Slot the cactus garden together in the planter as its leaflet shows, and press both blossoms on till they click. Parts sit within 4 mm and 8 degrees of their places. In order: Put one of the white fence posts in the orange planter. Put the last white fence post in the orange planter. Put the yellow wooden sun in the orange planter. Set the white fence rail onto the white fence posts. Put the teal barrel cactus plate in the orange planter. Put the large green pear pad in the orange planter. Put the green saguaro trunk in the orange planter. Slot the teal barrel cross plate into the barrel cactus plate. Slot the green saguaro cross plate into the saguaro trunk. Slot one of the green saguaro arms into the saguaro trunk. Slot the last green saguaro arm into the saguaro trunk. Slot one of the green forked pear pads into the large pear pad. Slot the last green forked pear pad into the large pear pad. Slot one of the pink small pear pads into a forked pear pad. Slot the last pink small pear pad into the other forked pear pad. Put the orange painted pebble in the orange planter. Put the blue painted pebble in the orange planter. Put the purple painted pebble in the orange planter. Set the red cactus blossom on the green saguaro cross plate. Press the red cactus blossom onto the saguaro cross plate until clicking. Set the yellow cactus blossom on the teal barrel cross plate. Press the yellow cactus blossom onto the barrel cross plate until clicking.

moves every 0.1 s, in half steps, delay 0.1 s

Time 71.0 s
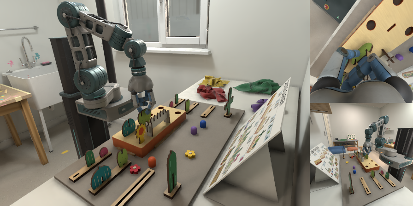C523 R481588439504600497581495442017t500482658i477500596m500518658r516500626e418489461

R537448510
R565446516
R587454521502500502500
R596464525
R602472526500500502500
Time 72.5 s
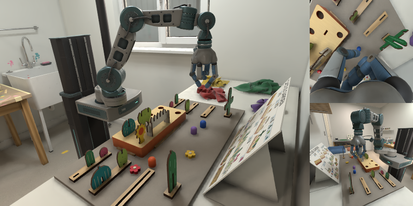C523 R552568457500600500581500442017t500482658i477500596m500518658r516500626e477497461

R605508527
R605512527500500500500
R598518525
R576526519
R550532513
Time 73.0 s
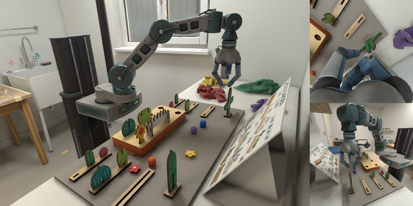C523 R579572464499600500581501442017t500482658i477500596m500518658r516500626e505510468

R522536505
R506536501
R500522498
hold
hold
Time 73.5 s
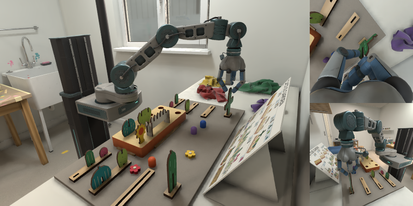C523 R583579465499600500581500442017t500482658i477500596m500518658r516500626e511515470

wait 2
R500500500
Rt500508500m500494500
hold
Rt500507500
Rm500495499
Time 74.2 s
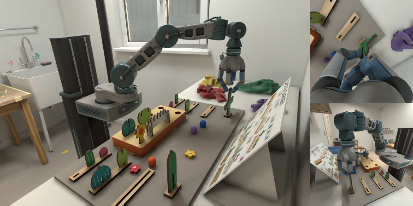C523 R583579465500600500581500442008t500487658i477500596m500514658r516500626e511515469

hold
Rt500502499m500493499
Rt500504498
hold
Rt500506497m500493497
Rt500507496m500492496
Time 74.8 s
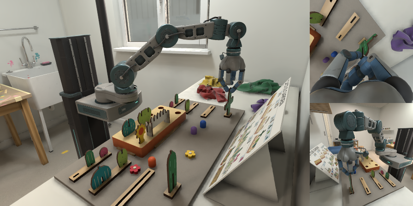C523 R583579465500600500581500442001t500490658i477500596m500510659r516500626e511515469

Rt500508496m500493496
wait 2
R500484500e501508496
R498468498e499502496
R483460498e487486495
R463458498e465470492
R436462496e436448490
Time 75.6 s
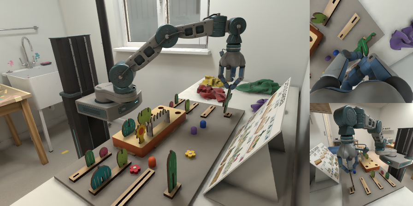C523 R582574465500600500581500442001t500491657i477500596m500511659r516500626e510514469

R410466492e411436486
R398472493e401440482
R395478491e399450480
R395484491502500502500e399454480
R396488493
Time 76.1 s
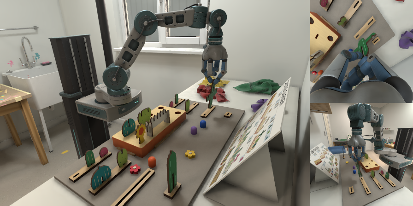C523 R560566463501600499581499442001t500491657i477500596m500511659r516500626e487500465

R394490493
R393492492
R393494492
R395496491
R396498493
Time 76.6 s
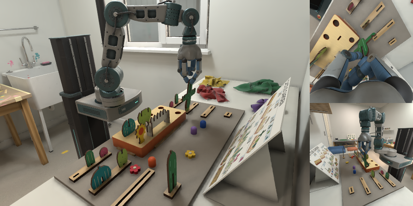C523 R532564461501600500581499442001t500491657i477500596m500511659r516500626e459491462

R396502493
R404506493
R419510494
R448514496
R473518498
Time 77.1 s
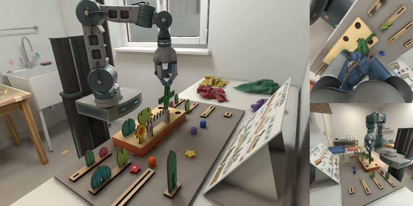C523 R506565459501600500581500442001t500491657i477500596m500511659r516500626e434489460

R492514500
hold
R500500500
hold
hold
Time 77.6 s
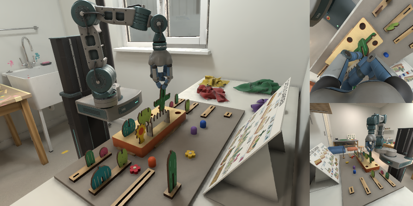C523 R502568459500600500581500442001t500491657i477500596m500511659r516500626e431489460

R497500505494500491500
R495500507488500482500
R495498505491498486500
R498500500
hold
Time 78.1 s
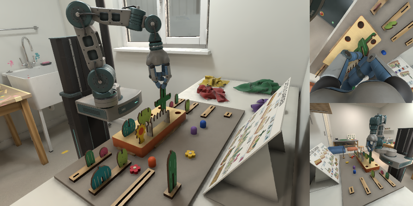C523 R502567460508600495581490442001t500491657i477500596m500511659r516500626e426490459

hold
R500500500500502500500
R502504500
R502508500
R502508500
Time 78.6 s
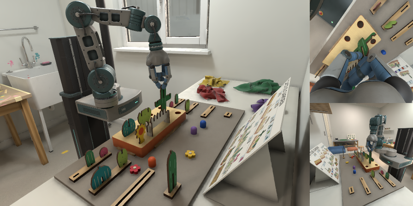C523 R502568460508600495581490442001t500491657i477500596m500511659r516500626e426490459

R500510500500500498500
R498512500
R496512501500500498500
R498510500
hold
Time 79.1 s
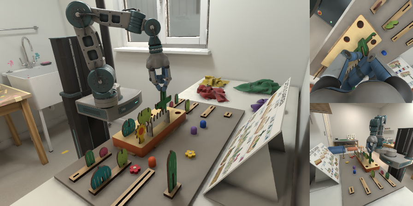C523 R502571460509599494581489442001t500491657i477500596m500511659r516500626e426490459

R500502500
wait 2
Rt500492499m500505500
Rm500506500
Rt500492499
Rt500493500m500505500
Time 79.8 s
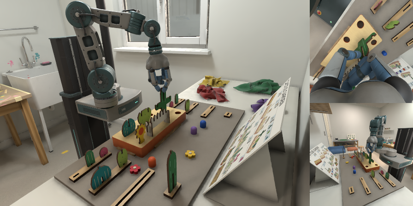C523 R502572460509599494581489442011t500485656i477500596m500515659r516500626e426490459

Rt500497501m500502499
Rt500499501
Rt500501501
hold
hold
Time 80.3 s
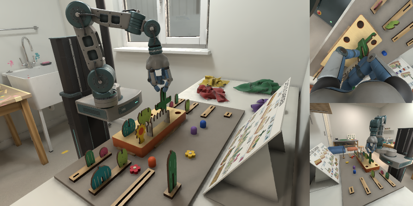C523 R502572460509599494581489442017t500481657i477500596m500518658r516500626e426490459

hold
hold
hold
hold
hold
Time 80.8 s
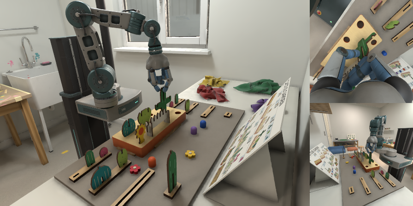C523 R502572460509599494581489442017t500482657i477500596m500518658r516500626e426490459

hold
R497490497
R493480489
R482480467
R471488443
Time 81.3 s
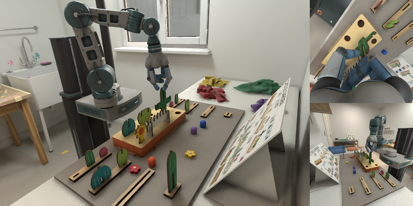C523 R501569458510599494581489442017t500482657i477500596m500518658r516500626e424490459

R460496423499500504500
R453500412
R452504408499500504500
R450506409497500505500
R450508409497500507500
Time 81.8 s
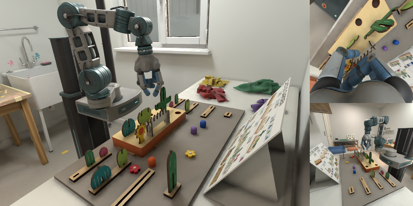C523 R489569436507600494581491442017t500482657i477500596m500518658r516500626e418490462

R452510408497502507500
R452512408497502507500e509496486
R453512410497500505500
R451514411497500505500
R453518410497500505500
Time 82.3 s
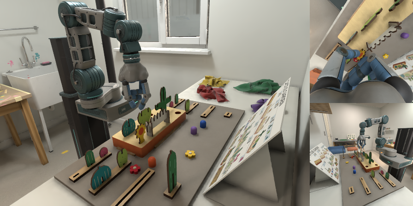C523 R476572412502600493581495442017t500482657i477500596m500518658r516500626e419489460

R455520410497500505500
R453522410497500505500
R455526410497500507500
R455530412495502507500
R456536414
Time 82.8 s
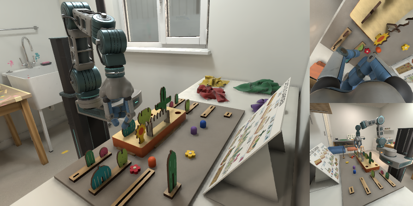C523 R463578388497600492581498442017t500482657i477500596m500518658r516500626e425490450

R458542417497500505500
R463552426497500505500
R472562441497500505500
R482568465
R494568485
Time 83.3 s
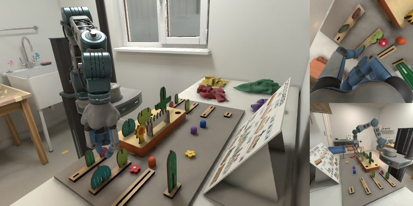C523 R453591369492599492581501442017t500482657i477500596m500518658r516500626e429496435

R501558496
R502544500
R502524502e496510493
Re494506499
hold
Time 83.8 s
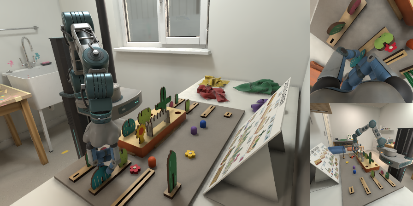C523 R452603368492599491581501442017t500482657i477500596m500518658r516500626e431500429

hold
hold
hold
R500500500t500509500m500494500
hold
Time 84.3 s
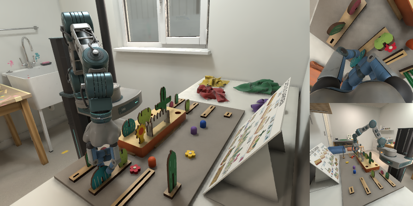C523 R453603368492599491581501442017t500482657i477500596m500518658r516500626e431500430

hold
Rm500495500
Rm500495499
Rt500502500m500493499
Rm500492497
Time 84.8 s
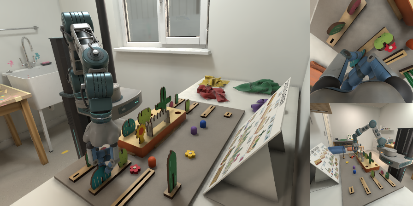C523 R453603368492599491581501442003t500490658i477500596m500512659r516500626e431500429

Rt500504499m500491497
Rt500505497m500490495
Rt500506496m500491495
hold
hold
R500484500
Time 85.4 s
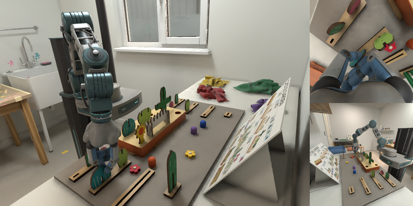C523 R453603368492599491581501442001t500490658i477500596m500510658r516500626e431500429

R500466502500498500500
R502448508500490500500
R501438514500478500500
R503444520500470502500
R504454526500466502500
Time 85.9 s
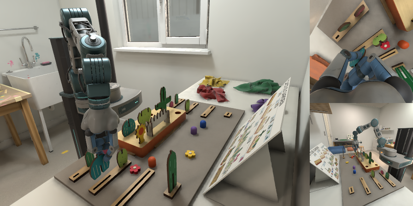C523 R453591370494599489587500451001t500490658i477500596m500510658r516500626e429497434

R505464532500464502500
R504466536500462502500
R505470538500462502500
R507472537500464502500
R507476539500464502500
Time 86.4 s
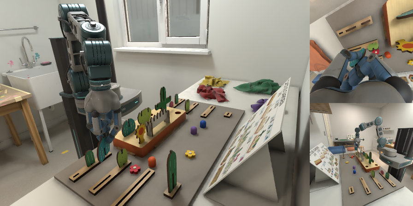C523 R454582379496599487598502483001t500490658i477500596m500510658r516500626e424492445

R506478544500464502500
R506480544500464500500
R506480544500464500500
R506482544500462502500
R508484545500462502500
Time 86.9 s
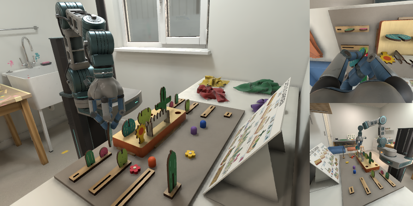C523 R456576390499599486599503516001t500490658i477500596m500510658r516500626e417490455

R508486545500464502500
R507488548500464502500
R507488548500464502500
R506490546502464502500
R506490546502464502500
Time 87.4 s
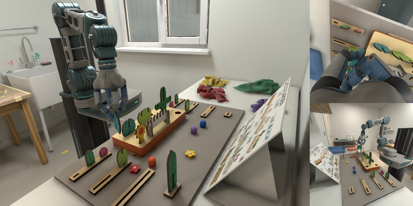C523 R458573403502599486587505548001t500490658i477500596m500510658r516500626e411489463

R507492548500462502500
R507494548500462500500
R507496548500464500500
R508500552500468502500
R510504553500472502500
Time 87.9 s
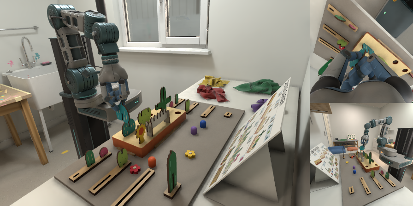C523 R460571416506599487566506575001t500490658i477500596m500510658r516500626e403490469

R507512537502484502500
R503518520502494500500
R502514508
hold
hold
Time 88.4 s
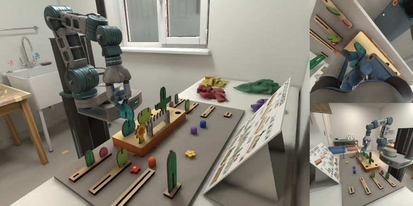C523 R461574423507599488558506581001t500490658i477500596m500510658r516500626e400491470

hold
R498500498503500497500
R498502498507500494500
R498502498506500492500
R500502500506500492500
R500508500
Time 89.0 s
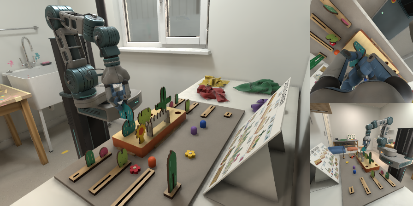C523 R461575423510599491558501581001t500490658i477500596m500510658r516500626e400490471

R500516500
R500528500
R500536500
R500540500
R500542500
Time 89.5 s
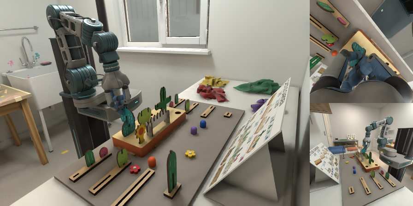C523 R461580423512599493558499581001t500490658i477500596m500510658r516500626e402490470

R500540500
R500538500e512496481
R500532500e508496482
R498522502
R500510500
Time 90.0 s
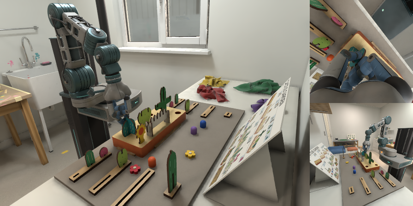C523 R461591423511599493558499581001t500490658i477500596m500510658r516500626e406489466

hold
R498500500
hold
Rt500490500m500506500
Rt500492499
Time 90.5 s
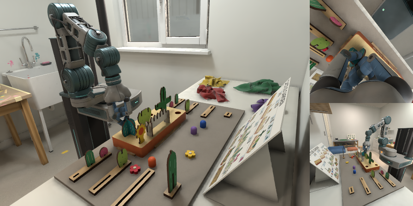C523 R461592423512599493558499581001t500490657i477500596m500510658r516500626e405489466

Rt500492499
Rt500494500m500506500
Rt500498501m500503500
Rt500501501
hold
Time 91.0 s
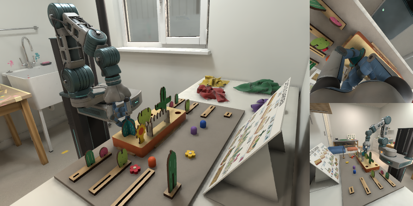C523 R461592423512599493558499581019t500479657i477500596m500517658r516500626e405489466

Rm500500499
Rt500501500
hold
hold
R500478500
R502458498
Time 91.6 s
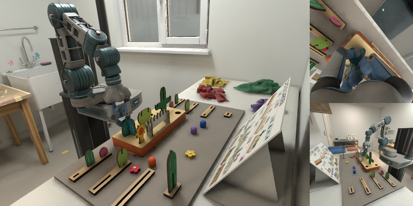C523 R461592423512599493558499581017t500482657i477500596m500518657r516500626e405489466

R506450492500502500500
R514454482498506500500
R525462466496518499500
R532470454494528499500
R536480451492534500500
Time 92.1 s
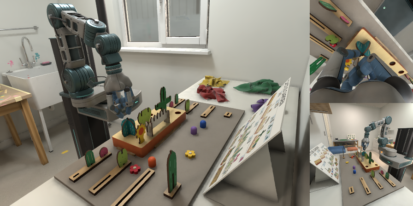C523 R464580417512599490565500576017t500482657i477500596m500518657r516500626e404489467

R538486452489538498500
R536488453489538498500
R536488453489538498500
R536492451490538500500
R534492451490536500500
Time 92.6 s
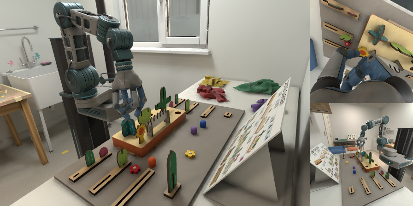C523 R474576404507597479587504549017t500482657i477500596m500518657r516500626e414489461

R536494453489536498500
R536494453489538498500
R536494453489538498500
R536496451489536498500
R536496451488536501500
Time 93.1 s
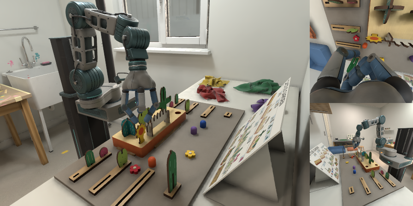C523 R483574391499595470598506516017t500482657i477500596m500518657r516500626e429490453

R536498451488538501500
R538498452489538498500
R536498453489538498500
R536498451489536498500e575528469
R538500450490536500500e579534468
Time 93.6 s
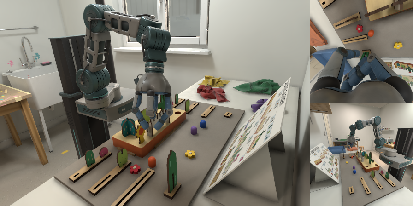C523 R492573378488592464598506481017t500482657i477500596m500518657r516500626e448494446

R536502451490538500500e585538468
R538502450487538499500
R539504448487536499500
R539506446490532500500
R536512453492524502500
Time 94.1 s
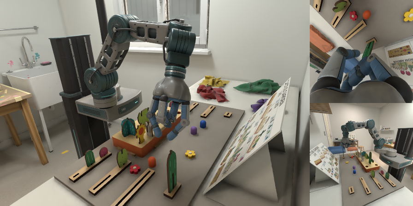C523 R502574364476589462586502449017t500482657i477500596m500518657r516500626e471505437

R528520463496514501500
R514536478
R504550491
R500552498
R500544502
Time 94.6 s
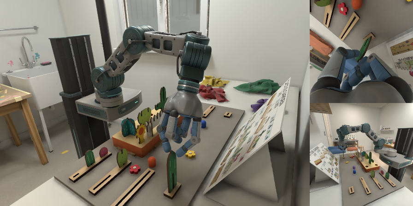C523 R506583358472589463581501441017t500482657i477500596m500518657r516500626e484514431

R500526502
hold
hold
hold
hold
hold
